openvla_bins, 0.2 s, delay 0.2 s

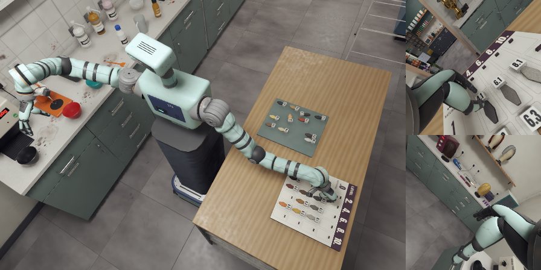R -667 -45 1028, 12 49 86, -48 79 -39, 81, tips 13 -10 103, 18 89 104, 3 90 105. L 598 316 1235, 6 49 87, -89 -37 27, 11, tips 13 -23 105, 13 -56 105, 6 -37 52. Base. Camera 2213, -12 -50 -86

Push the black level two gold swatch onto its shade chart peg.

128 128 128 128 128 128 255 128 128 128 128 128 128 128 128 128 126 93 140 123 113 98 92 128 128 128 128 128 128 128 128 130 128 128 128
